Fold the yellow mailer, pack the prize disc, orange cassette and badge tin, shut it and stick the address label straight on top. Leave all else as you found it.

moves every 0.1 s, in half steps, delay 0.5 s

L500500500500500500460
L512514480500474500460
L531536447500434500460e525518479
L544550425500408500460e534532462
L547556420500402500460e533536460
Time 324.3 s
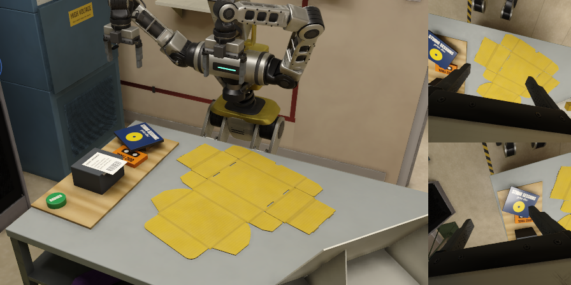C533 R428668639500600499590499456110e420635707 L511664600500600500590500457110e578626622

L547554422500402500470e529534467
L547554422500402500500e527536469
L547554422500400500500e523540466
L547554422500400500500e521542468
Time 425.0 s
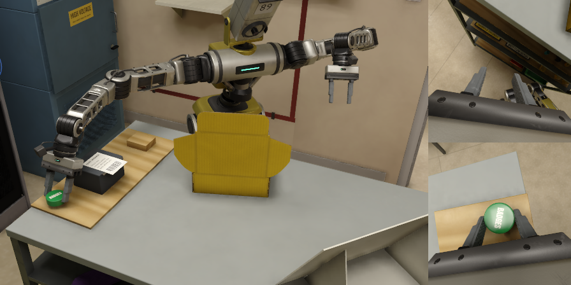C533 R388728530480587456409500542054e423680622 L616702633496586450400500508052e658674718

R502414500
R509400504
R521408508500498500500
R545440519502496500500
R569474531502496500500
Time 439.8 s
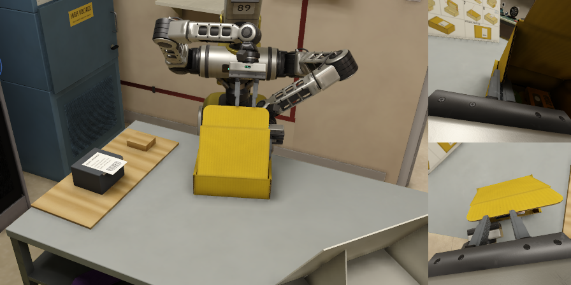C533 R528677578495585448400500510039e465639634 L545712559494523403400496505002e608659618

L523502568553510490500
L546498554554518495500
L562496517546522503497e615504579
R502502500e501494504 L544494476540528512500e590524561
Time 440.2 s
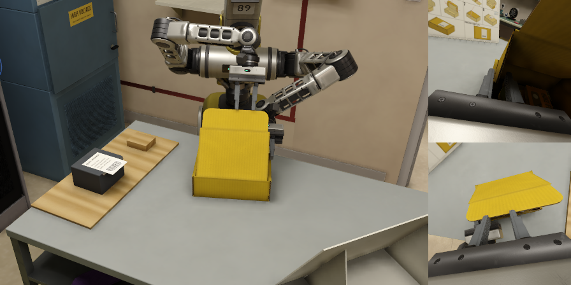C533 R528680579494584446401500510039e464639634 L545711560494522403400495505022e608659618

L515492448533532519500
L501490437530532521500e519522506
L496490438529532520500e505536485
L492488439526530522500e495554466
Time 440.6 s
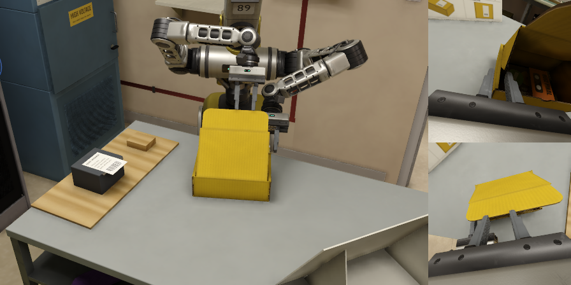C533 R528680579495584447401500510039e464639634 L550711569489550414401498512022e621653628

L489490443526530522500e483560456
L488490447527530520500e465552450
L488488451525530519500
L481488455525528519503
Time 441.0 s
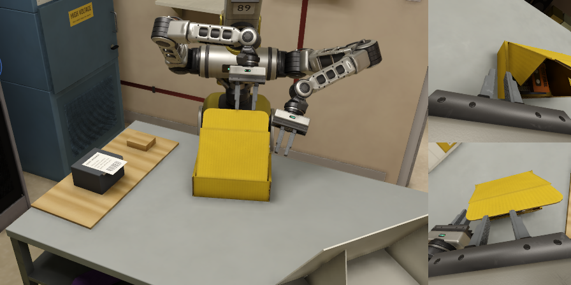C533 R528680579494584446401500510039e464638635 L556709560465568436407480530019e633658636

L447492469523526519500
L414494482519524516534
L397496493518520514500
L398500498518518512540
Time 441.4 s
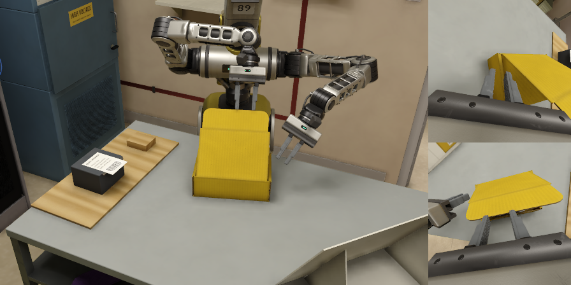C533 R528680579494584447401500510039e464638635 L554707548442571460420459543019e629669627

L418514504516516511540
L435526507512514511517
L449530508511512508500
L467524514507508504500
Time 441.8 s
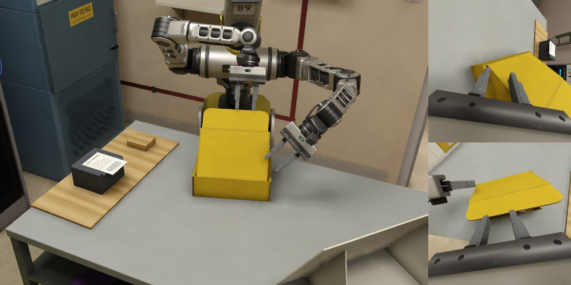C533 R528680579494584447401500510039e464638635 L540705541426566489438439550056e605676612

R500506500 L484516517
R505532507494498501500 L500512512
R503562515488498500500
R500582508484498501500
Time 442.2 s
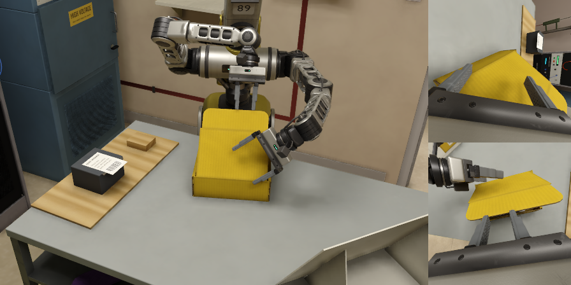C533 R528680579494584447401500511039e464638635 L523708542420560505450429549104e582681608

R499586494481498502500 L497512505
R500578482479498502500 L498512508502502500500
R498568471480498500500 L500512510498506502500
R497554456488498500500 L500512510493508503500
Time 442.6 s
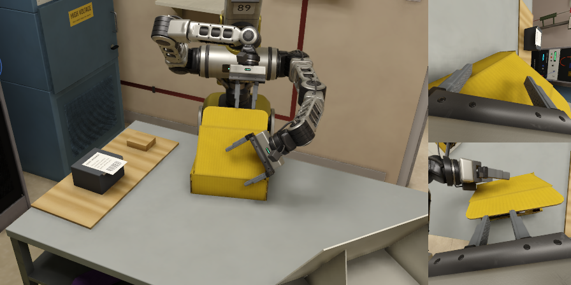C533 R528681581494583445401500511040e464638635 L520709544420559507452428551104e585682608

R496540448 L500512508489508502500
R498532461e507518487 L504512511483512503500
R501530484 L505514513476518505500
R502532502 L509512514472522507500
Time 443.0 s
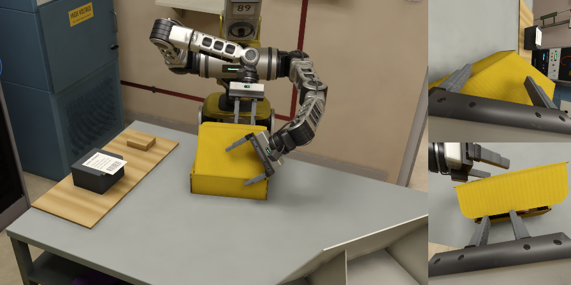C533 R528697582492575434401499511040e464640633 L520709544420559507452429552104e586682608

R500536510 L509512514469522504500
R501530515 L509514514467522501500
R500518518498500500491 L511514515467522501500
R490482531 L512516511469522502500
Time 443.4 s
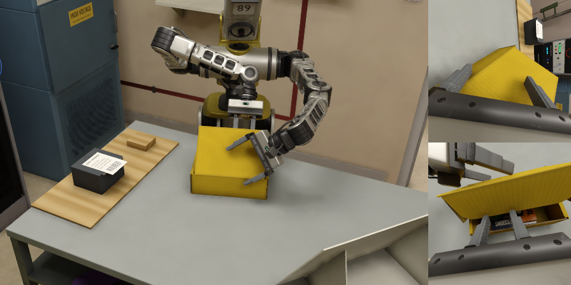C533 R528708573492571430401500511039e466646629 L521711547420559508459435564104e592683609

R473444541498500500495 L511516506473520501497
R446438542494500501500 L509514506473518501500
R428454534492500500500e428466542 L511514506473518501500
R447476520494500501500 L511514504473518501500
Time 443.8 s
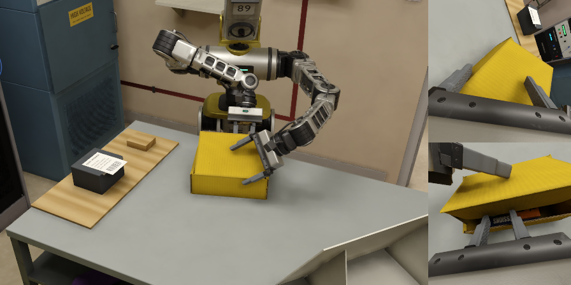C533 R528714576493571430401500510039e467647628 L522712549419558508471448580104e597685610

L511512504473518501500
R498500500 L512514502473518501500
L512514502475518501500
L508510502484510501500
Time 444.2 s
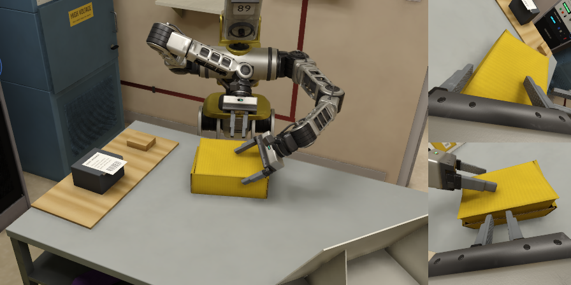C533 R522706584492569428401500510025e459642633 L523714551419558509485465593101e601687610

L506504499492504498503
L503482495
L500456492
L497458493
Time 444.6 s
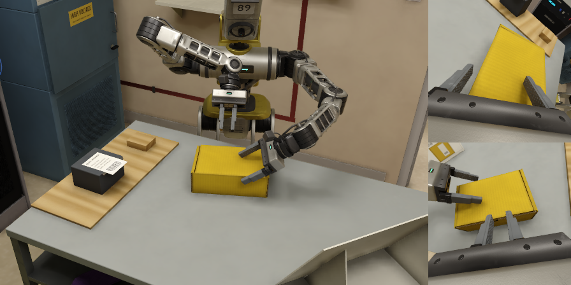C533 R515703586492567426401500510025e453639637 L525717552419558509499483599101e603689611

L500484498
hold
hold
L500500500
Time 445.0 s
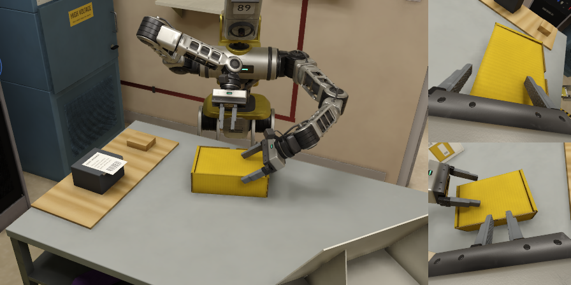C533 R515703586492567426401500510025e453639637 L526716553420559510504490599104e604689611

hold
hold
R457504481507508514500 L510474502493504484461
R414510462517514526503 L517446506486508467460e482428500
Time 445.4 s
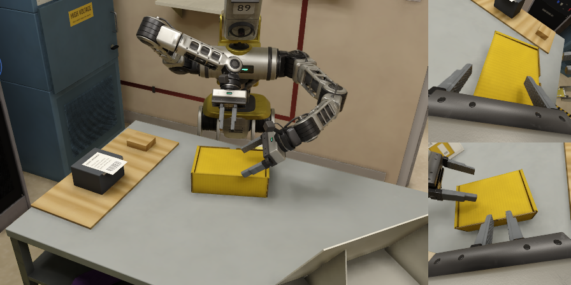C533 R515702586492567426401500510025e453639637 L526710552420559509504490599104e602686611

R395510454522518531500 L519434508484512460460
R395510456522518531500 L519442508487512463462
R399510457520518531500e495506495 L513464505493506476500
R399508457520518531500 L504488501
R399506455520518533500
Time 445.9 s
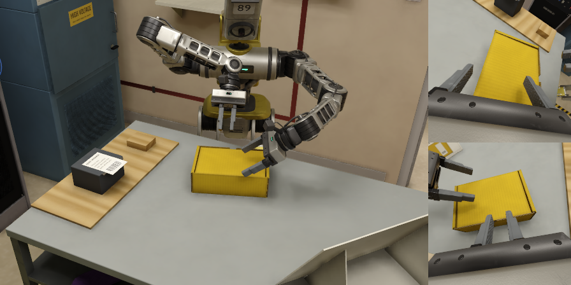C533 R512703585488568428401496513025e452639637 L527708552422563508505492600086e602683611

R399508455520518533503
R401508457520518533500e509532475
R403508458520518531504e506542471
R401510457518518530500
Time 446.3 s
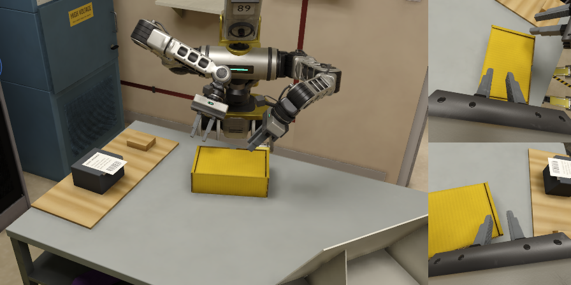C533 R486705573460573445409467524028e448642636 L530696553442581506511500599026e596669612

R401508455518518530500
R403506456520516533500e517560465
R410506459518514530500e515568464 L500500500
R444506474511510518500e515544478
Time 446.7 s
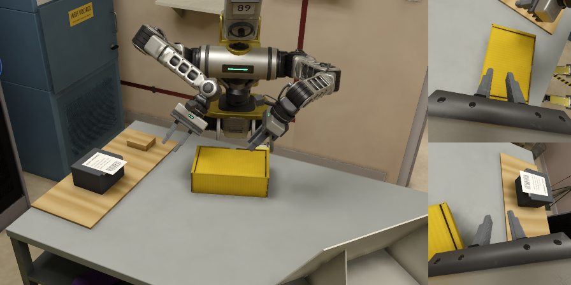C533 R467707565439569461421445528031e450646633 L530697553442581506511500599026e596669611

Re508516491
hold
hold
hold
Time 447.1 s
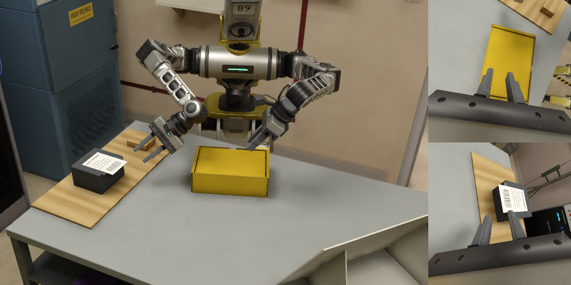C533 R442709554418555483442423527032e454661624 L530696553442581506511500599026e596669612

hold
hold
hold
hold
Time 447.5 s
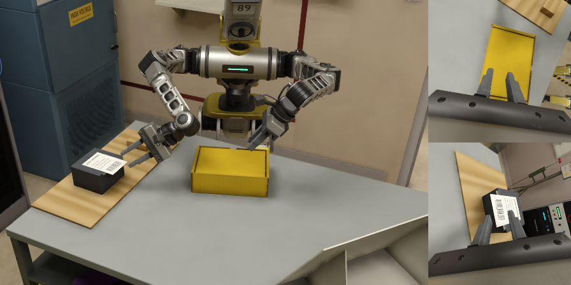C533 R438709552415551487448419526032e455663622 L530696553441581506511500599026e596669612

R478514496
R459528492e473526501
R464524495e473526501
R484510497500498500467
hold
R500502500500500500500
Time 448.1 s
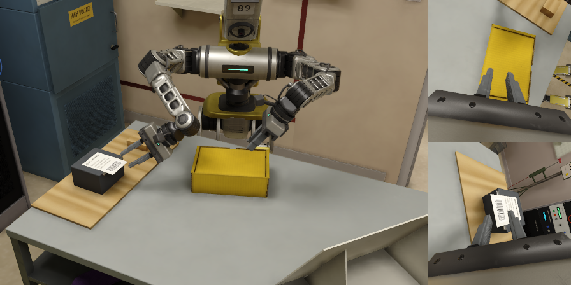C533 R438709552415551486447419526032e455663623 L530696553441581506511500599026e596669611

R500508500
R505520497
R502512498
R500498500
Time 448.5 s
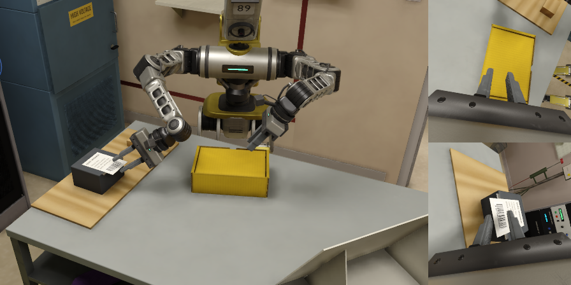C533 R432713551415551486447419526014e450667623 L530696553441581506511500599026e596669611

R496472501
R491444504
R486426509
R485424511500498498500
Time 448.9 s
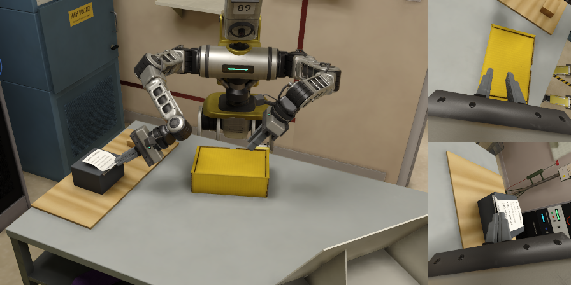C533 R431711551414549486450418526000e451666623 L530696554441581506511500599026e596669611

R508438512500484498500
R538456512500468500500
R563478511500458500500
R575496511500452500500
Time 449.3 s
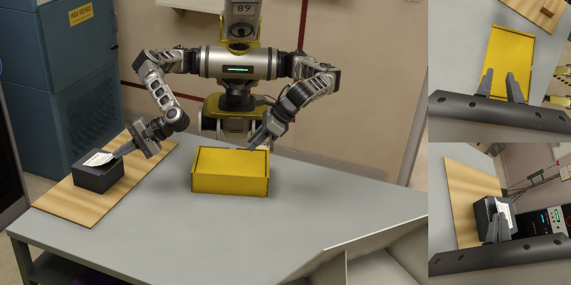C533 R430703552415551486448419526000e449663624 L530696553441581506511500599026e596669611

R579502512500448500500
R581502513500448500500
R583504511500448500500
R583506511500448500500e483486523
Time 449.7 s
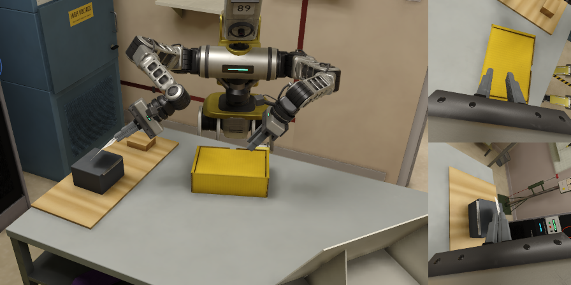C533 R434691554419551472444419517000e444654631 L530696553441581506511500599026e596669611

R582504511500448498500
R580502510502450498500
R580504510502450500500
R582504511500448500500
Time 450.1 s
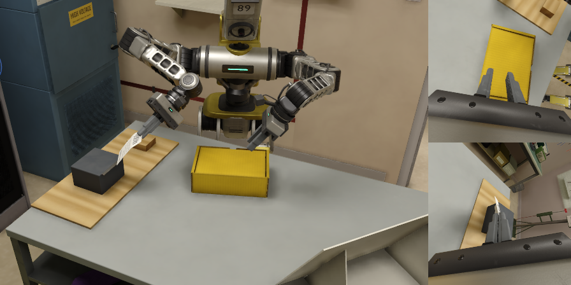C533 R452691557435551443442419494000e438649637 L530696553441581506511500599026e596669611

R581502513500448500500
R581502513500448498500e484504509
R582504511500448498500e486504507
R582504511500448500500e489508504
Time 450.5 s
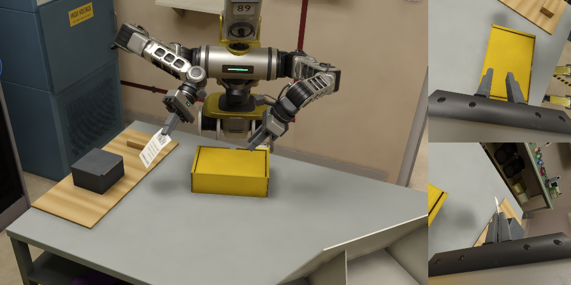C533 R470691559461551423448419472000e434647642 L530696553441581506511500599026e596669611

R582504511500448500500e492512500
R582502511500448500500e493512496
R580502510500448500500e500510492
R575502511500452498500e506504491
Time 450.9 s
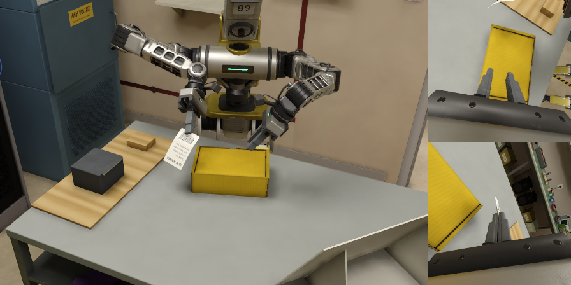C533 R488692562494551414463419455000e430648644 L530696553441581506511500599026e596669611

R547500508500470498500e505502495
hold
R502500500500498500500
hold
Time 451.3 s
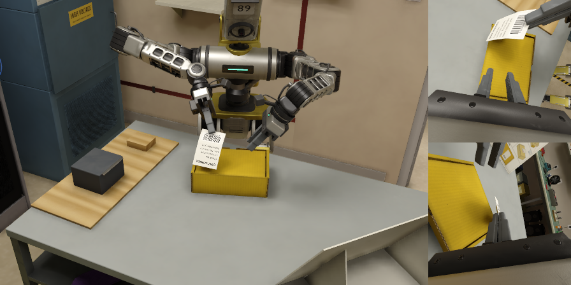C533 R508692565531551420486419443000e428650643 L530696553441581506511500599026e596669611

R500504500
R499522504
R500542508500498500500
R500554518
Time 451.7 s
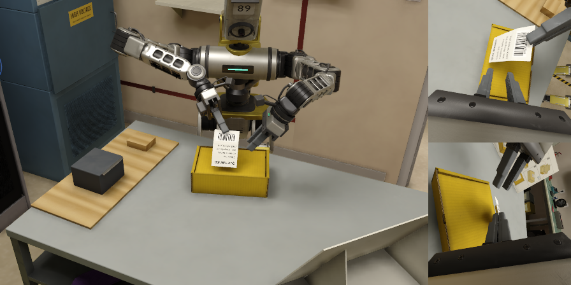C533 R514693566542551425494419442000e429650643 L530696553441581506511500599026e596669611

R502556529 L496504501500500498500
R502552529 L468520508498500489500
R502546521e498524489 L436536511498500481500
R501538515 L421544515497500477500
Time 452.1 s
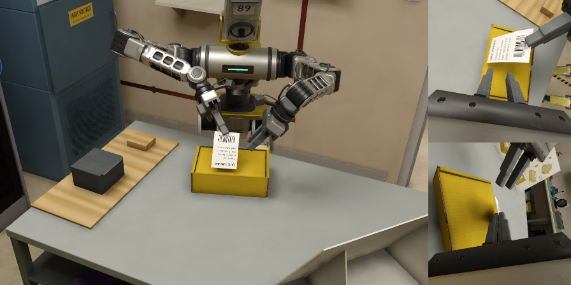C533 R514696567542551425494419442000e429652642 L530696553441581506511500599026e596669611

R500530508 L426546513496500479500
R501516504 L447546510497500483500
L471546504499500485500
L485546503500500490500
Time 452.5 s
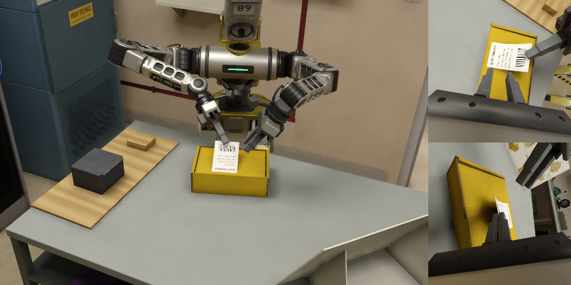C533 R514708572543551425494419442000e426661639 L523701555448585506511500599026e590669611

R500500502500500500512 L491546502499500494500
L496528501
R500500500 L500510500
hold
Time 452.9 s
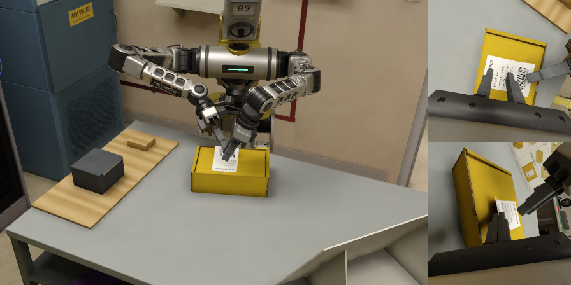C533 R514712573543551425494419442000e426663638 L512711557460592504511500599026e578670610

R497496504
R484478529
R464458554500500500525 L500508500
R450450555 L502494511
